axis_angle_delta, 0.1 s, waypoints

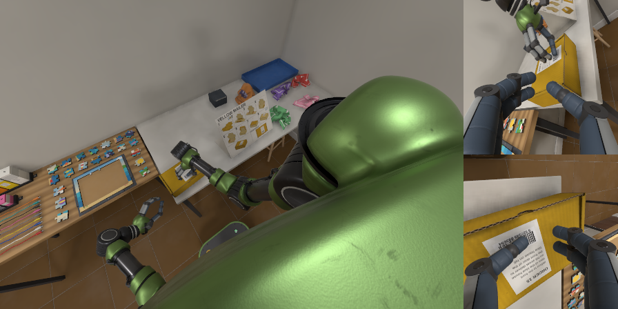R 534 -28 99, 3 50 -87, 2 87 50, 32, tips 0 -25 145, 12 24 147, -12 24 146. L 457 141 151, 52 -83 -19, -56 -17 -81, 14, tips 0 16 145, 12 -15 146, -12 -15 147. Base. Camera 86 -39 948, 41 -30 -86, -59 -80 0

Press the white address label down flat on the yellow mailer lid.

right position: -0.5 0.0 -0.8; rotation: 0.41 0.88 0.24 1.0; gripper: 4.6; thumb: 0.0 -1.3 0.2; index: 0.0 0.0 0.0; middle: 0.0 0.0 0.0
left position: 0.1 0.0 0.0; gripper: 1.4; thumb: 0.0 0.1 0.0; index: 0.0 0.2 0.0; middle: 0.0 0.1 -0.1
base: 0.0 0.0 0.0
